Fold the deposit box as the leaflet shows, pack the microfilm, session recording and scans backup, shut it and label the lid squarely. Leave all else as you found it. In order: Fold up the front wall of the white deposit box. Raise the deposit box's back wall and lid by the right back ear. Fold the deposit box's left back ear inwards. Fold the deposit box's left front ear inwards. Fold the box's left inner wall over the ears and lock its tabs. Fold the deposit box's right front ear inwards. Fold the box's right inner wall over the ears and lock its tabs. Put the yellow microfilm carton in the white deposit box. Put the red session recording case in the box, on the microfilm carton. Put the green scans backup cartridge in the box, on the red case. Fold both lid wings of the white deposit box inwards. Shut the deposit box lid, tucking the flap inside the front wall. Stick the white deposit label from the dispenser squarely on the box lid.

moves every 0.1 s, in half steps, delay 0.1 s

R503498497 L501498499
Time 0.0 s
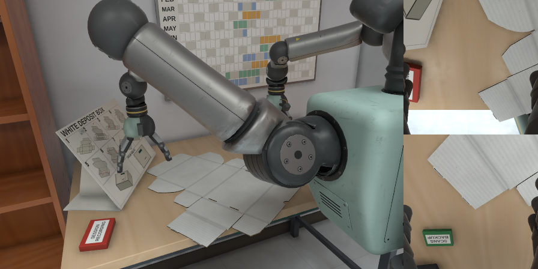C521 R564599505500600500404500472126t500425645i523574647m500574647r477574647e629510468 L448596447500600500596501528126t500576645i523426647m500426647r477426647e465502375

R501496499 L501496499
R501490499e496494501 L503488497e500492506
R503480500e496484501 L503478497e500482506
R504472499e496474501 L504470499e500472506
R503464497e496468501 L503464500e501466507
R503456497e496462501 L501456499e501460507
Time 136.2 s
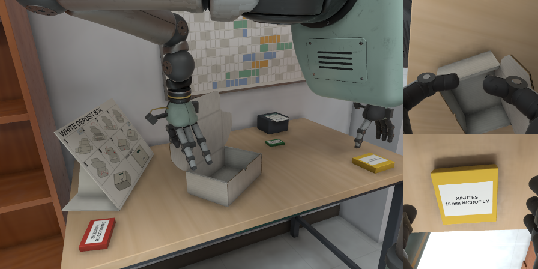C521 R650609493500600500592500539121t500430645i523567647m500568647r477568646e700493460 L479581429493599512446486583022t500521629i523398629m500481630r477398629e440483369

hold
R505520482500498500500
R510542469e492496515
R510552466503498500500e489494521
R508550471e486498523
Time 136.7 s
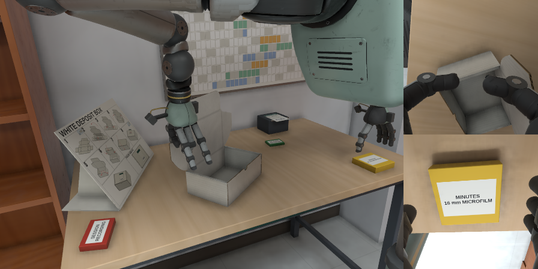C521 R651613490500600499592500540121t500430645i523567647m500568647r477568646e699493461 L479581429493599512446486583022t500521629i523398629m500481630r477398629e440483369

R505542479
R502534490
R499532496
R500530497
R500516497
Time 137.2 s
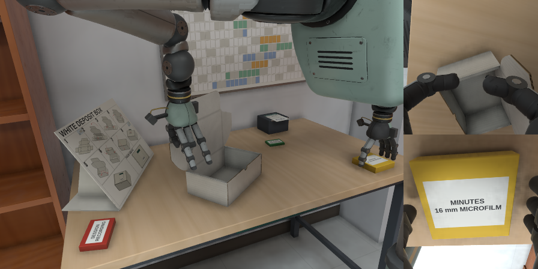C521 R652625486500600500591500541121t500430645i523567647m500568647r477568646e695494467 L479581429493599512446486583022t500521629i523398629m500481630r477398629e440483369

hold
R500498497
Rt500503500i500499500m500499500r500498500
Rt500506500i500496500m500495500r500495500
Ri500496500r500495500
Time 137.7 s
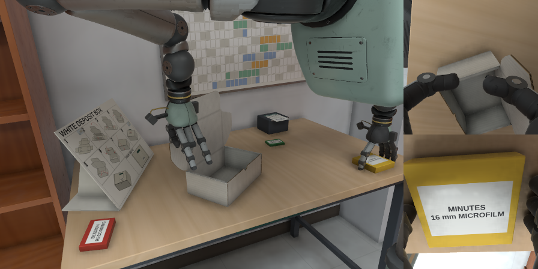C521 R652628486500600501591500540120t500431645i523567647m500568647r477568646e694495469 L479581429493599512446486583022t500521629i523398629m500481630r477398629e440483369

Ri500496500m500496500r500495500
Rt500502500i500496500m500496500r500495500
Rt500502500i500496500m500496500r500495500
Rt500503500i500496500m500496500r500495500
Rt500503500i500496500m500496500r500495500
Rt500503500i500496500m500496500r500495500
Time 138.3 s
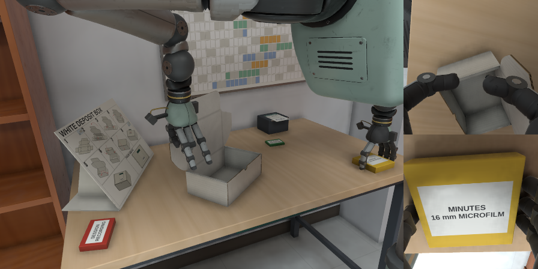C521 R652628486500600500591500541105t500437645i523559647m500560647r477558647e694495469 L479581429493599512446486583022t500521629i523398629m500481630r477398629e440483369

Rt500503500i500496500m500496500r500495500
Rt500504500i500496500m500496500r500495500
Rt500499500i500496500m500496500r500495500
Ri500496500m500495500r500499500
Ri500495500m500495500
